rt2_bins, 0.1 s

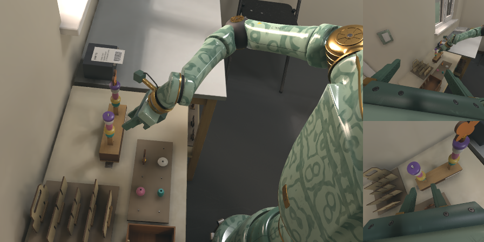R 573 -199 181, 60 -6 -80, -23 -97 -10, 36. L 375 286 487, 63 -70 -34, -78 -53 -34, 110. Camera 497 376 953, -7 -61 -79, -99 -4 12

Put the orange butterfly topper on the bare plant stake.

0 124 130 123 134 138 108 171 128 128 128 128 128 128 0
